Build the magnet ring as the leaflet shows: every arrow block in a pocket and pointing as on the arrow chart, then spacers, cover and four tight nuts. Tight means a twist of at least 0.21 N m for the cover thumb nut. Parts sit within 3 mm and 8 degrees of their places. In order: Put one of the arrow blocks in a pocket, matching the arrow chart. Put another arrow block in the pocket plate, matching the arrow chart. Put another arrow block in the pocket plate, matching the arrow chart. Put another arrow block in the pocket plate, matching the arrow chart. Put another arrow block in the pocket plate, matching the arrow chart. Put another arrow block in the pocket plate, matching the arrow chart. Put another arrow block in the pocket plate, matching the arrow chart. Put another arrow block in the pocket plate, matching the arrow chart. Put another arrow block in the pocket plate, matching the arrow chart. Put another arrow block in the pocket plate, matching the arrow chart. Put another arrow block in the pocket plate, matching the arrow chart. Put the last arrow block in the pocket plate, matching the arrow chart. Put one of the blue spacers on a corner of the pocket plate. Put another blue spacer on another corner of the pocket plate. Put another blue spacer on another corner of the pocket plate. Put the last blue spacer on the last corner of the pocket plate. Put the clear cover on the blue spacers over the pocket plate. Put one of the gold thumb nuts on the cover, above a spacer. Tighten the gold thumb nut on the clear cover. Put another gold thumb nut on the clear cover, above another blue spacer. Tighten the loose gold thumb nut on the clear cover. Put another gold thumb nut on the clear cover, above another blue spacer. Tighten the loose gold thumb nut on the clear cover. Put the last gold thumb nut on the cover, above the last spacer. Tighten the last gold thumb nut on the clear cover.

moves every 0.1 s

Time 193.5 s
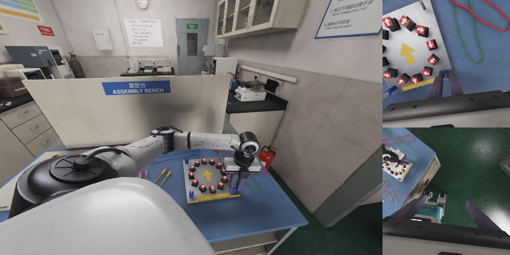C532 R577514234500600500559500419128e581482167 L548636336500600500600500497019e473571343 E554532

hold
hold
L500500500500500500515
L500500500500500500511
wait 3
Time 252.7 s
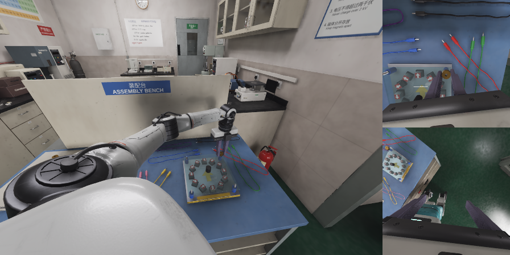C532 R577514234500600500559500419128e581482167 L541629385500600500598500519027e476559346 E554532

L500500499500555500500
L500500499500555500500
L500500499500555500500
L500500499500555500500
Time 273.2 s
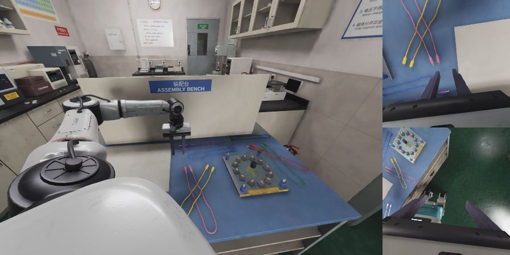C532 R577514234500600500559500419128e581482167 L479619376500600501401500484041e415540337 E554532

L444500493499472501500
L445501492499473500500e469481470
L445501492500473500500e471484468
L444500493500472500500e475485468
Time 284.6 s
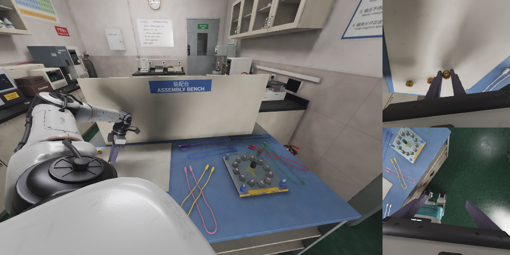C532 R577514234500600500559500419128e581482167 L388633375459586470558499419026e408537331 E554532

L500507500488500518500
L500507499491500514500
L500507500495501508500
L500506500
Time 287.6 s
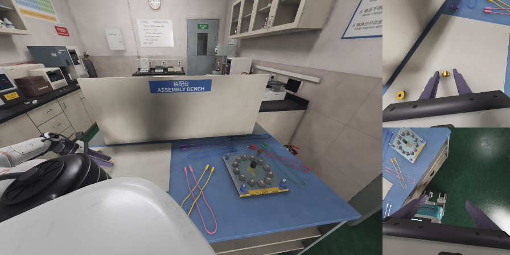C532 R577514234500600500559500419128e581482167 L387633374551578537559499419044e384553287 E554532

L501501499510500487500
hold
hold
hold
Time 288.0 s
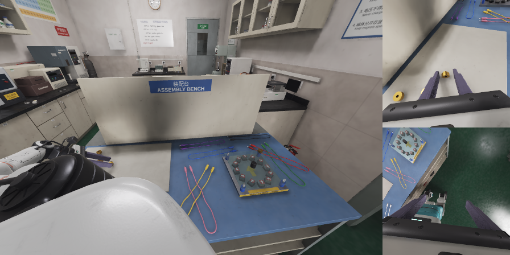C532 R577514234500600500559500419128e581482167 L387634374557571541559500419044e385560286 E554532

L499500500500500500500
hold
hold
L499503502
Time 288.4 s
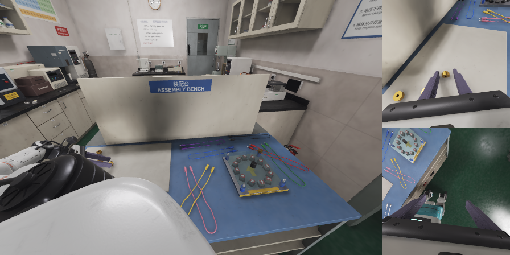C532 R577514234500600500559500419128e581482167 L387634374557571541559500419044e385560286 E554532

L498507502
L498508502
L498508501
hold
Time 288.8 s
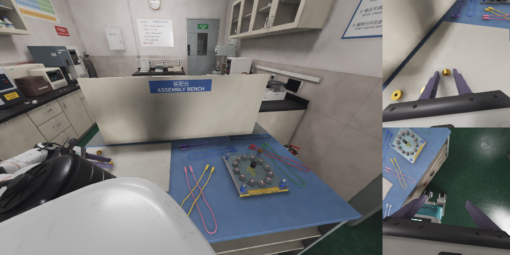C532 R577514234500600500559500419128e581482167 L386637375557571542559500419044e387563289 E554532

hold
hold
L500500500500500500460
L500501500500500500460
L500500500500501500460
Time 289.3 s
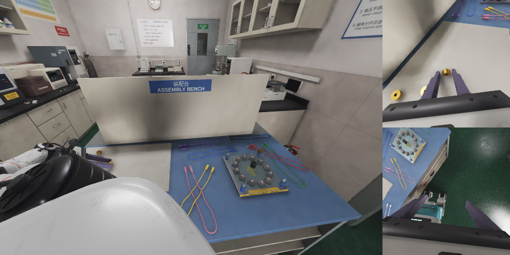C532 R577514234500600500559500419128e581482167 L386637375557571541559500419029e387563289 E554532

L500500500500501500462
L500500500500500500500
hold
hold
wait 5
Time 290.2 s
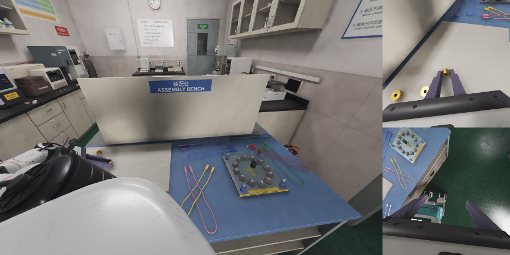C532 R577514234500600500559500419128e581482167 L386637375558571541558500419027e387563289 E554532

L501494499499500501500
L501489499498500504500
L500489500493500511500e493476495
L499492500487500517500
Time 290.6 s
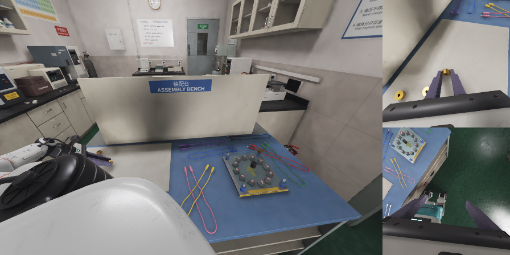C532 R577514234500600500559500419128e581482167 L386634375551577537558500419027e385557287 E554532

L500496500485500520500
L500498500485500521500
L500499500485500521500
L500499500485500522500
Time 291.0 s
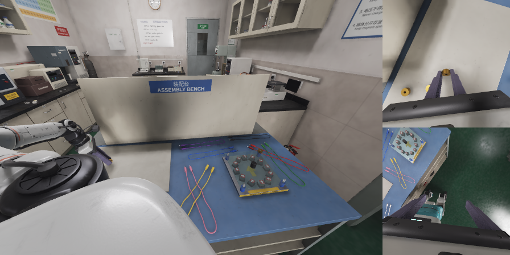C532 R577514234500600500559500419128e581482167 L386633375523596517558500419027e385538296 E554532

L500500500484500522500
L500500500484500521500
L500500500485500522500e523493541
L500500500485500522500
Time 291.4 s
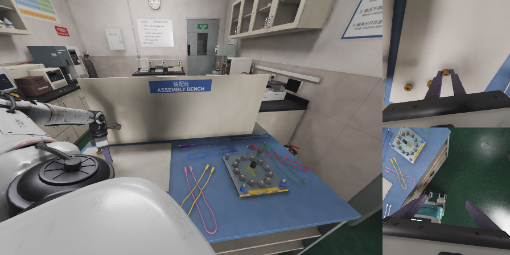C532 R577514234500600500559500419128e581482167 L386633374490599493558500419027e394529314 E554532

L500500500485500522500
L500500499484500522500
L499502500484500522500
L499505500485500521500
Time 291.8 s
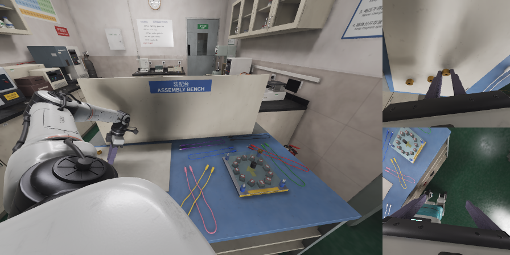C532 R577514234500600500559500419128e581482167 L386633374459586470558500419027e408536331 E554532

L500507500488500518500
L501508500491500513500
L500507500495500507500
L500506500
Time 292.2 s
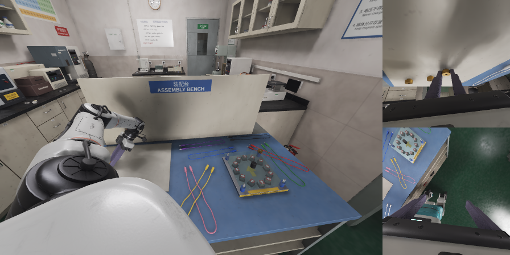C532 R577514234500600500559500419128e581482167 L386637374443571458559500419027e420548340 E554532

hold
L500501500
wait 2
L500500500500500500515
L500500500500500500510
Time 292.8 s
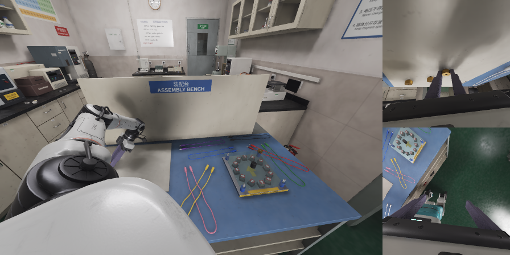C532 R577514234500600500559500419128e581482167 L386637374443571458559500419027e421548340 E554532

hold
hold
hold
hold
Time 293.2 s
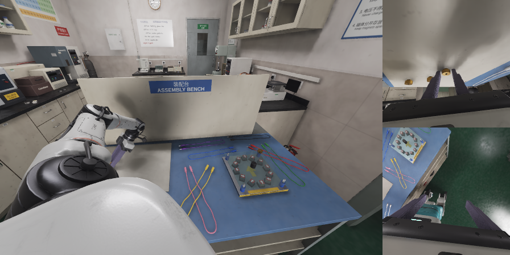C532 R577514234500600500559500419128e581482167 L386637374443571458559500419037e421548340 E554532

L500496500
L500489500
L500482500502500498504
L500476500505500493500
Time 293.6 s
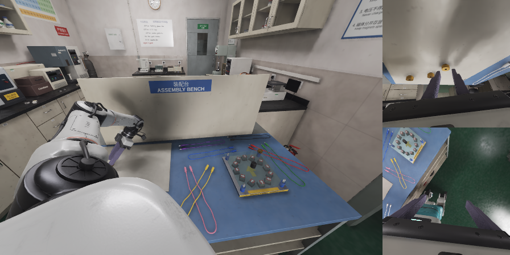C532 R577514234500600500559500419128e581482167 L386633374444572459559500419037e417545338 E554532

L500478500510499486500
L500488499514499481500e462470467
L500496500515499478500e465475463
L501501500516498477500e468482461
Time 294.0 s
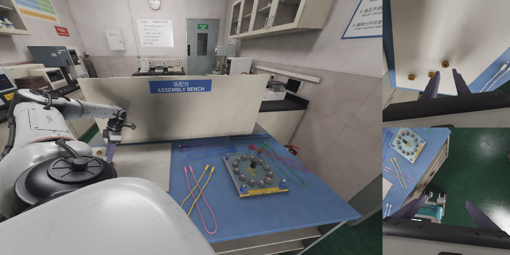C532 R577514234500600500559500419128e581482167 L386627375469592478559500420041e402532325 E554532

L501502501517498478500
L501503501517499478500
L500504500513499482500
L500508500507499489500
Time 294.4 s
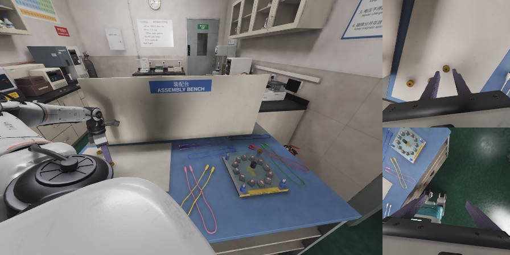C532 R577514234500600500559500419128e581482168 L386628375497600498561500421041e391529309 E554532

L501509501503500495500
hold
hold
hold
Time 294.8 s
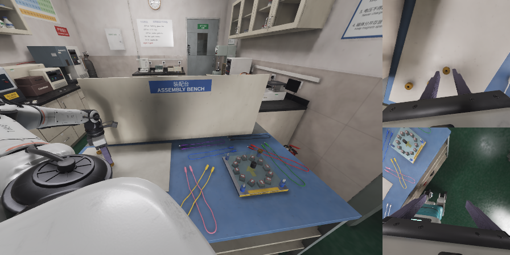C532 R577514234500600500559500419128e581482167 L386630375500600500561500421041e390530307 E554532

hold
L500505500
L499510500
L499516500500499500500
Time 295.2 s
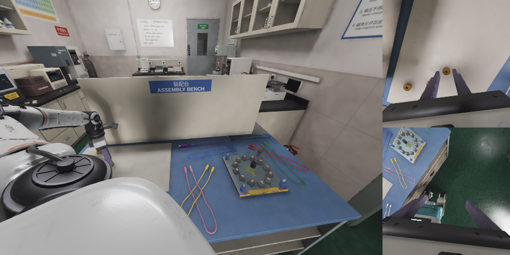C532 R577514234500600500559500419128e581482167 L386633375500600500561500421041e391531308 E554532

L500518500
L500515500
L500510500
L500505500
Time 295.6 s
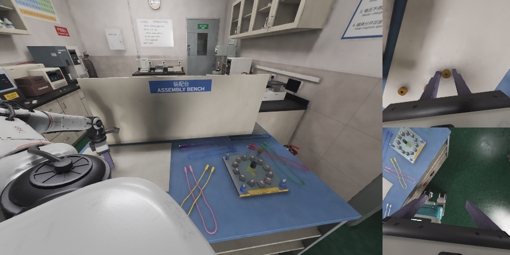C532 R577514234500600500559500419128e581482167 L386639375500600500562500421041e391533310 E554532

hold
hold
L500500500500500500460
hold
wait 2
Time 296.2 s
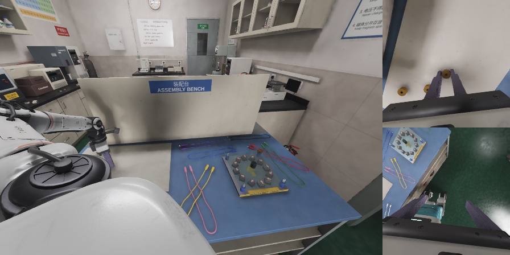C532 R577514234500600500559500419128e581482167 L386639375500600500562500421027e392534310 E554532

hold
hold
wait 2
L500493500e497501494
L501483499e496496492
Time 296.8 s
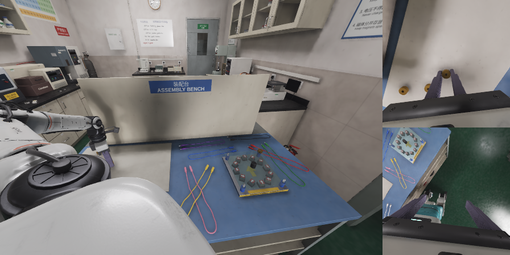C532 R577514234500600500559500419128e581482167 L386637375500600500562500421027e391534309 E554532

L504470498500499500500e496487489
L509460497500498500500e496482487
L524462495500496500500e497481486
L539471492500494500500
